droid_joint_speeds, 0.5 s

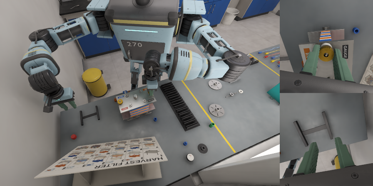R joints 108 50 -85 91 88 -92 15, 537 -311 159, 0 0 -100, 43 -90 0, 33. L joints 110 30 -88 121 90 -92 -168, 378 87 165, 0 0 -100, 98 20 0, 26. Torso joints 450. Base. Camera 783 121 726, -56 -13 -82, -18 98 -4

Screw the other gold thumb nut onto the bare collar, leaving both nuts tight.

[0.00, 0.00, 0.00, 0.01, 0.00, 0.00, 0.00, 0.70, 0.02, -0.01, -0.02, 0.00, 0.01, 0.01, 0.81, 0.63, -0.001, 0.000, 0.000, 0.000]
